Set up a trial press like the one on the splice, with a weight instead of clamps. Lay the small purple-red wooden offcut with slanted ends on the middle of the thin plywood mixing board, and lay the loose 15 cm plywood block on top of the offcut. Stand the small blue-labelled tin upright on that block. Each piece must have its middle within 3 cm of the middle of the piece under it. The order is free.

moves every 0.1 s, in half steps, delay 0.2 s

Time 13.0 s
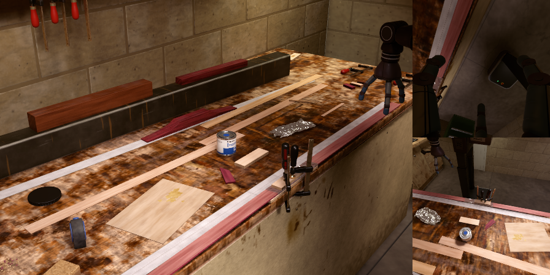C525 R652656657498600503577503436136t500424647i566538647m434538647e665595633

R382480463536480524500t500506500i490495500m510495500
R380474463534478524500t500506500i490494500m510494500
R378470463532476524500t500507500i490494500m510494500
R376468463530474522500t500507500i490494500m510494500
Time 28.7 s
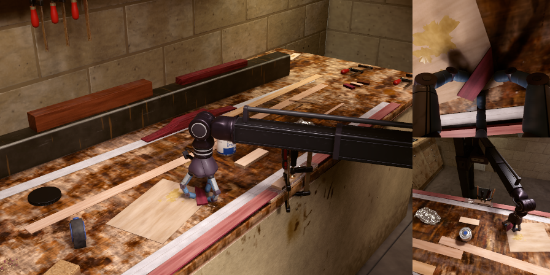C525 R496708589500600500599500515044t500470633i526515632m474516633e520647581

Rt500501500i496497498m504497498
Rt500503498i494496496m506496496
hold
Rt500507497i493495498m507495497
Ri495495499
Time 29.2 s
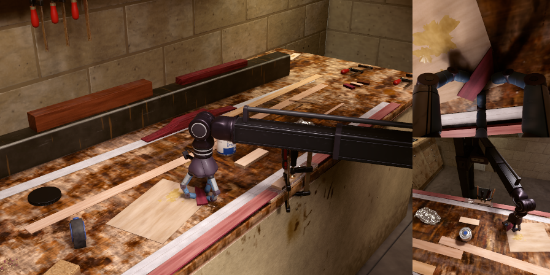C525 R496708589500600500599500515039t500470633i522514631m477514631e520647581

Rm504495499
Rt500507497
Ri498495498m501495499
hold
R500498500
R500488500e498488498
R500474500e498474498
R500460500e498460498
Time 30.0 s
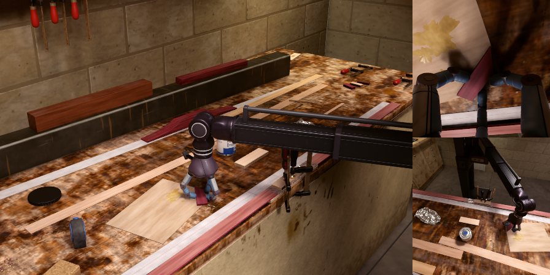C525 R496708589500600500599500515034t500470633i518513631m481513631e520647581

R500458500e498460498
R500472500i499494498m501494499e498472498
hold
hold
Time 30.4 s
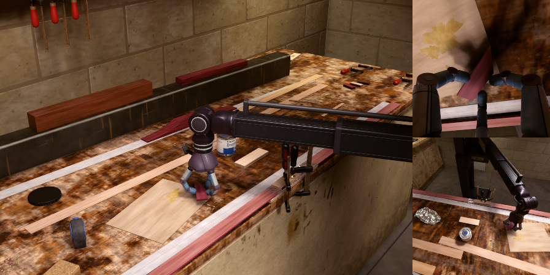C525 R496703589500600500599500515034t500470633i518513631m481513631e520641581

hold
R486500490500500504500
R470498478500502508500i500494498m500494498
R446498462500504514500
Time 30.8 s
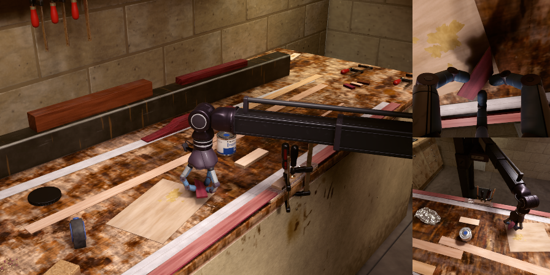C525 R496701589500600500599500515034t500470633i519513631m482513631e520640581

R430498449498506518500
R420496443498508522500
R418496443496508522500
R428494449498506520500
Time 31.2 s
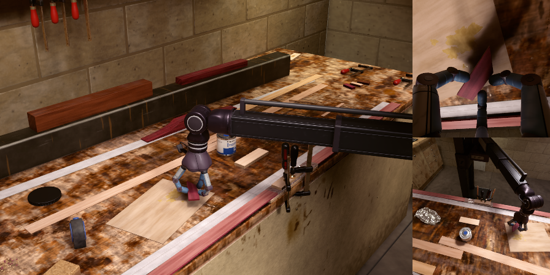C525 R489701583493600500599507513034t500469633i519512631m482513631e517640577

R442494462498504516500
R460494472498504512500
R472496480498502508500
R484496488
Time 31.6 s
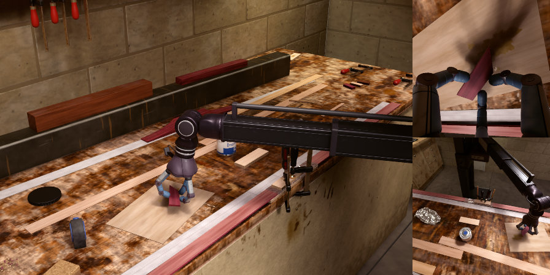C525 R474700574480598499598520509034t500469633i519512631m482513631e510640569

hold
Ri500494499m499494499
hold
hold
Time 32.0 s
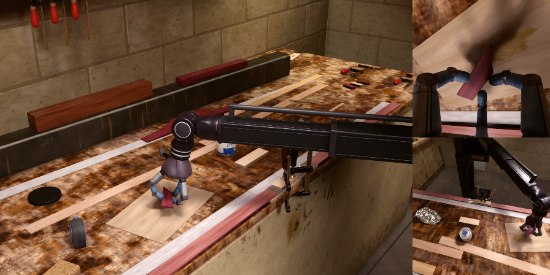C525 R472700572478598498597522508034t500469633i519512631m482513631e509640567

R500506500
R500518500e502518500
R500534500e502536500
R500544500e502546500
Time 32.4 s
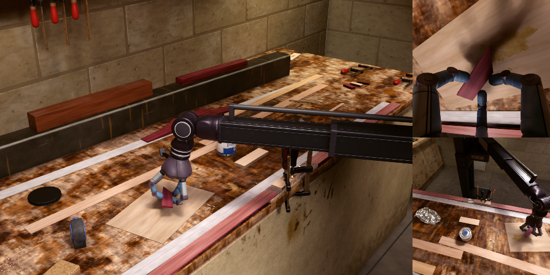C525 R472700572478598498597522508034t500469633i519512631m482513631e509640567

R500544500e502544500
R500528500e502530500
hold
hold
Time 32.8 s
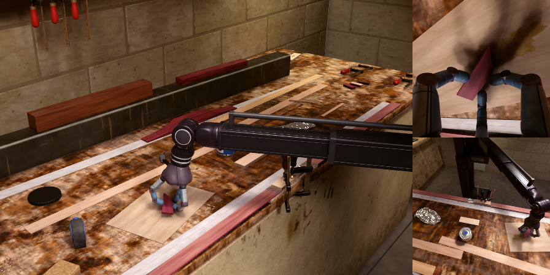C525 R472707572478598498597522508034t500469633i519512631m482513631e509648567

hold
hold
Rt500507497i499496498m500497499
Rt500503499i500498500m500498500
Rt500500501i501500500m499500500
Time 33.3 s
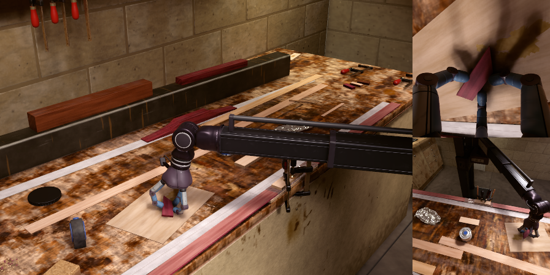C525 R472708572478598498597522508034t500469633i519512631m482512631e509648567

Rt500499501i501501500m499501500
Rt500498503i502501500m498501500
Rt500497503i503502500m497502500
Rt500496504i509505504m491504504
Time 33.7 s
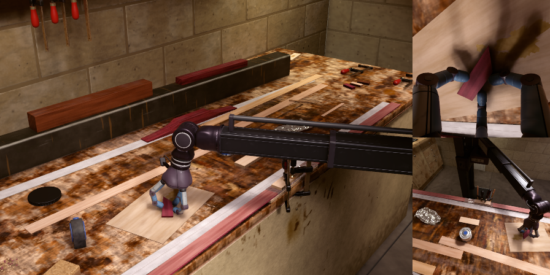C525 R472708572478598498597522508035t500469634i519512631m481512631e509648567

Rt500497502m491504504
Rt500500499i508504504m492503504
R500502500i508504504m492503504
Rt500501498i509504504m492504504
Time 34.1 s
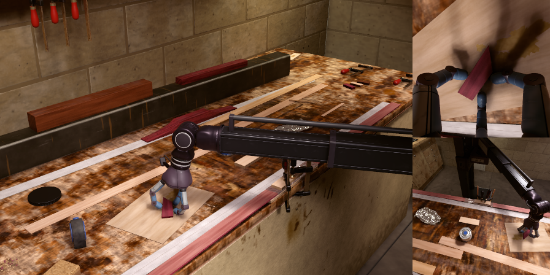C525 R472708572478597498597522508044t500465638i523514632m476515632e509648567

Rt500500498i510505504m491505504
R498502500t500500499i510506505m490505505
R498492500i510507505m490506505e502490500
R498476500i511507506m490506506e504474500
R498458500m490507505e504458500
R500448500i507505503m493505503e504448500
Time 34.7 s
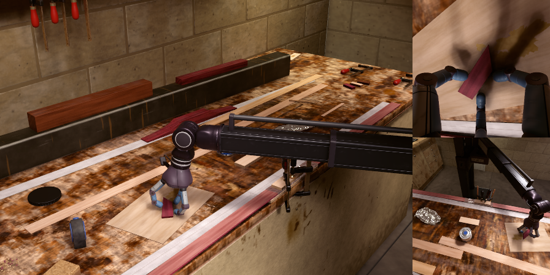C525 R472707572478598498597522508050t500466635i529516634m471516635e509648567

R502450500i497498499m503499499e504452500
R502466500i494497497m506497497e502468500
R500486500t500499501i493496497m506496497
Rm504498498
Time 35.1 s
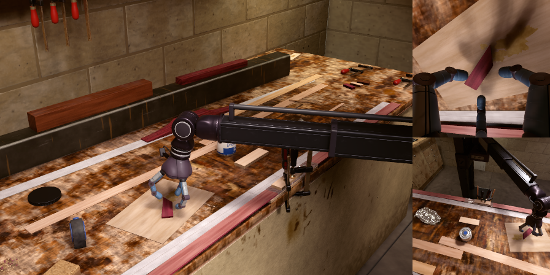C525 R472699572478598498597522508061t500466635i536520638m465521638e509640567

hold
hold
hold
hold
Rt500497503i503501503m497501503
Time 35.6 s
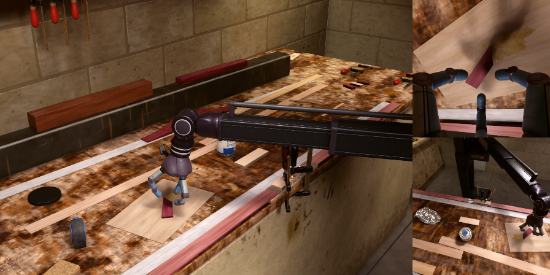C525 R472698572478598498597522508054t500465636i530517636m470518636e510638567

Rt500487508i513508509m487507509
Rt500468512i528516512m472516512
Rt500461508i535521508m465520508
Ri526515503m474515503
Rt500483499i516509499m483510499
Rt500492499m493504499
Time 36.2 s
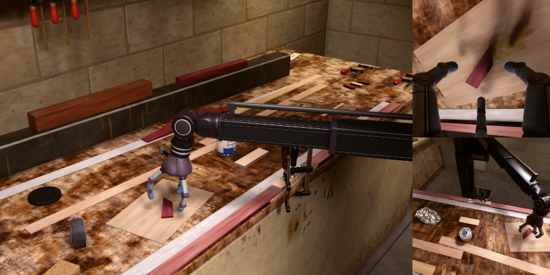C525 R472698572478598498597522508123t500430648i560535648m440535648e510638567

hold
hold
R508496510504496506500t500502500m501499500
R516492520508490514500t500510500i495497500m506497500
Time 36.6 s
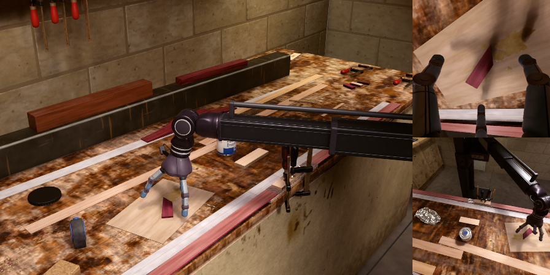C525 R472698572478598498597522508142t500419647i571541647m429541647e510638567

R530488534514484522500t500512500i490494500m510494500
R538482540518480526500t500510499m510495499
R542478544522476528500t500507499i491495499m509495499
R542476546524474528500t500505499i491495499m509495499
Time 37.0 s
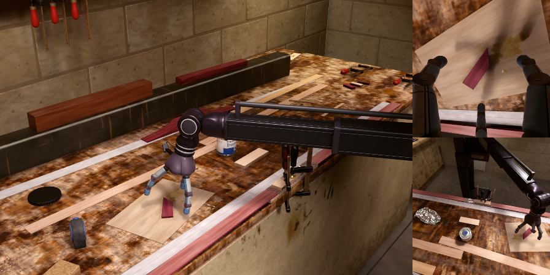C525 R475697576470595501594530515129t500429647i564536647m437537647e519638569

R542474548528472526500t500505500i491495500m510494500
R542474548530472522500t500505500i490494500m511493500
R540474544530472520500t500507500i489494500m511493500
R540474544532472516500t500508500i491495500m505497500
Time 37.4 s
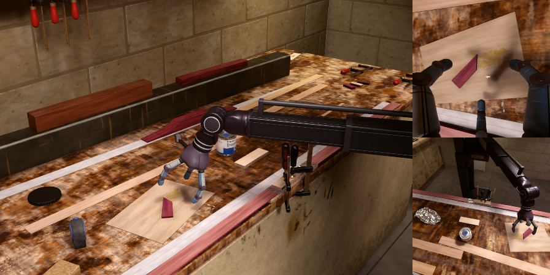C525 R481692584454588509585540535108t500435647i553531647m448530646e535638572

R538476544532472514500t500508500i496498500m505497500
R538478544534472510500t500508500i497498500
R536480544534470506500t500501500i499499500m501499500
R536482544534470504500t500504500i488493499m511494499
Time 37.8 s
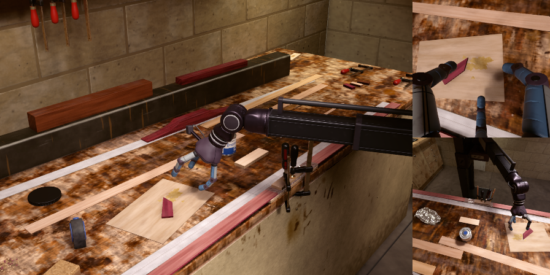C525 R487688591445582516574540553090t500443647i544526647m455526646e545638574

R536484544534470500500t500499500i499500500m501500500
R536488542534470498500t500504500
R536492542534470494500t500503500
R536494544532470492500
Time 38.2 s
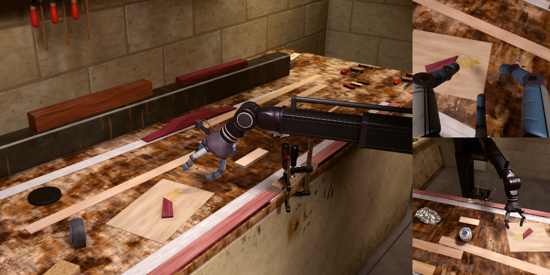C525 R493685599439576521562529573077t500448647i538522646m462522646e554638578

R536498544532470490500t500502500i501500500
R534500542530470488500
R534500542530470486500
R534500542530468486500
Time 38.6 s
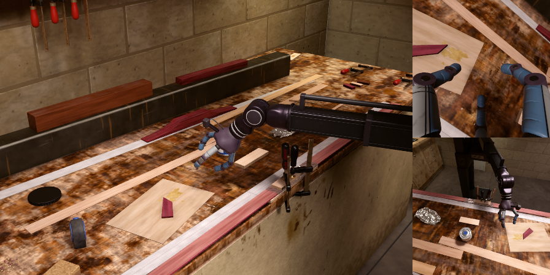C525 R499684607438574525548511587082t500450647i542525647m458524646e561638582

R534500542530468486500
R534500542530468486500
R534502544530470484500
R536502542530470484500
